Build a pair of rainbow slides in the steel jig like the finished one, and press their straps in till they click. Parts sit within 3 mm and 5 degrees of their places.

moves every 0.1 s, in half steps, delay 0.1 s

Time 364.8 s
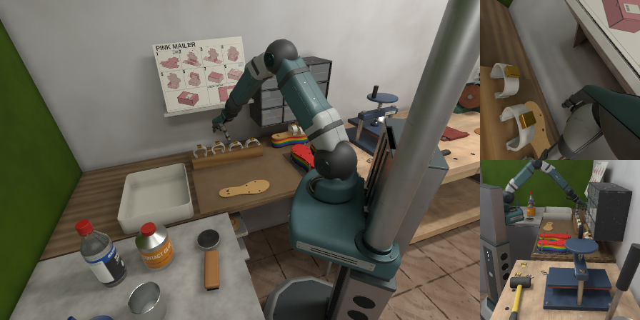C532 R465632524504598519430490570071t515488623i515605624m506544574e525532438

R470554556499500498500
R469566542497500497500
R473572526493500496500
R476572515490502498500
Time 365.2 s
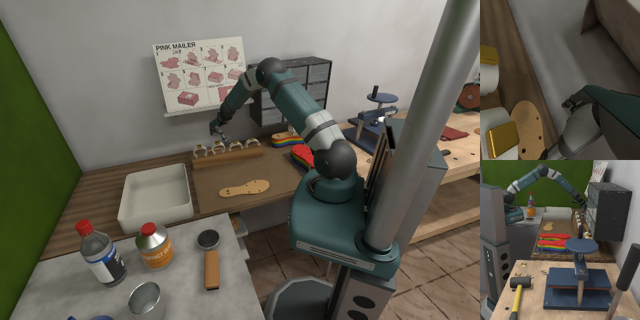C532 R459644535507599516429494570071t515488623i515605624m506544574e519547448

R482570508490502498500
R487566503492502498500
R492556498
R496546499
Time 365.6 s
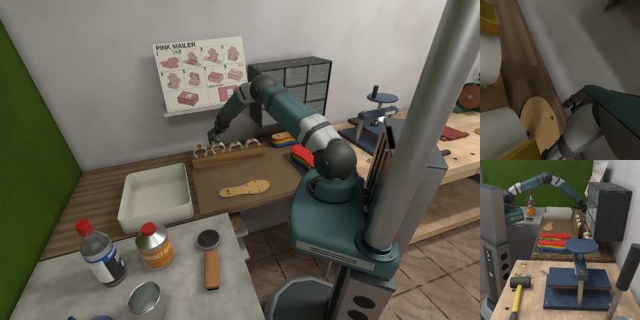C532 R456659536510599509430500572071t515488623i515605624m506544574e515559452

R500530500
R500518500
R500506500
hold
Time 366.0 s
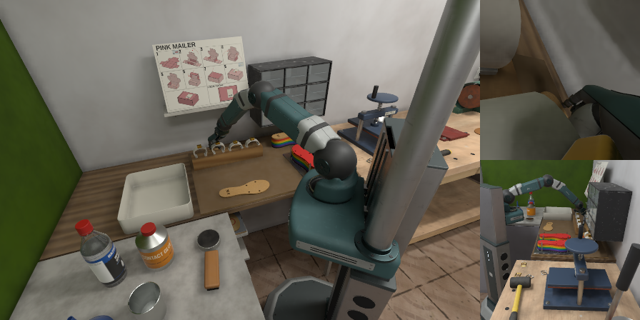C532 R455664536509599509430500572072t515487623i515605624m506544574e514561453

Rt500510501i500495501
hold
Ri500494501
Rt501507502i501497501
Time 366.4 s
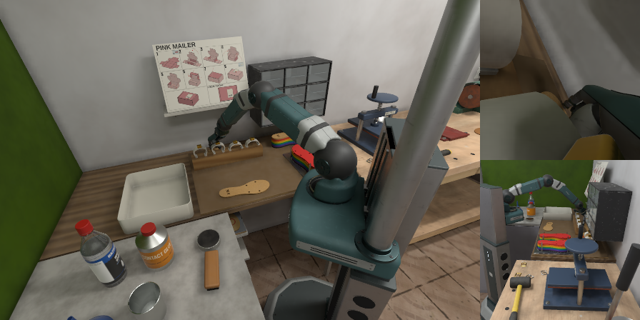C532 R455664536509599509430500572066t514491623i515602625m506544574e514561453

Rt501513503i501490503m500500498
Rt501520503i501484503m500500497
Rt501523503i501483503m500500497
Rm500500497
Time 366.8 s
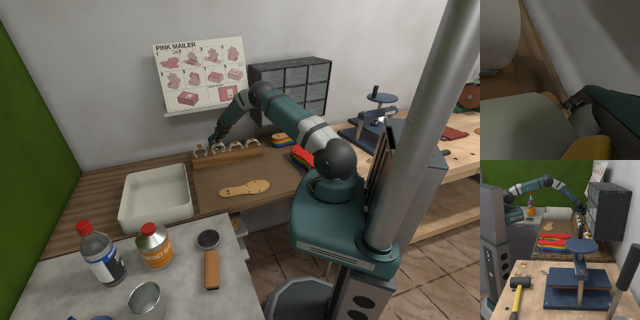C532 R455663536509599509430500572065t515491624i515599626m506544572e514561453

Rm500500497
Rm500500497
hold
R500506498m500500497
R500498498
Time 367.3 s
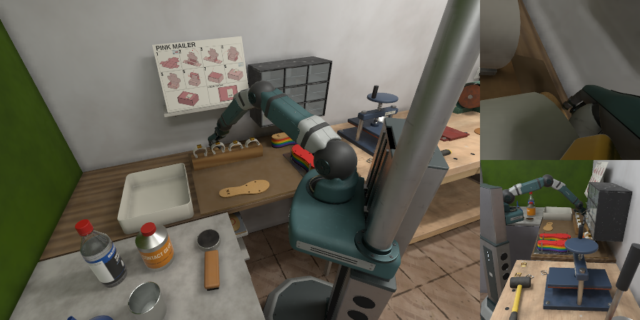C532 R455663536509599510430499572065t515491624i515599626m506544568e514561453

R500488498m500500497
R500476498
R500466498t501523503i500487502m500501498
R500462498i500493501m500501498
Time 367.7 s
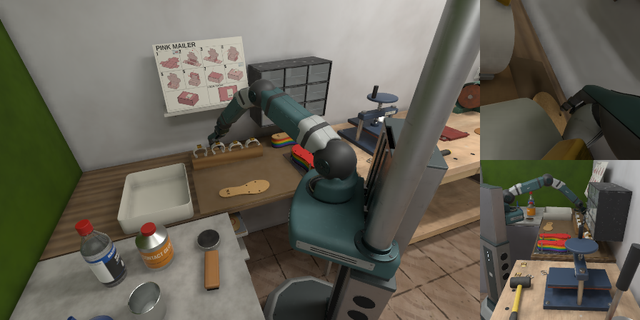C532 R455660536509599509430499572045t515505626i515585628m506544564e515558452

R500454500i500499500
R510442494502500500500
R519434488t500484498i500517497m500499512
R515454489502500500500t499483498i499515497
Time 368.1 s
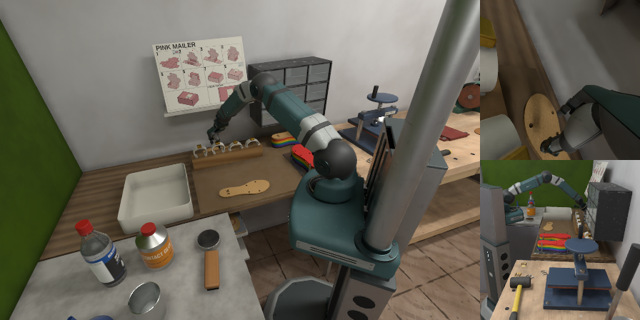C532 R457649535509599510430499572034t516514627i515582629m506545563e518549449

R505484495t500489499i500512498m500500509
Rt500505500i500497501m500501500
Rt500497499i500501499m500500501
Rt500502500i500496500m500499499
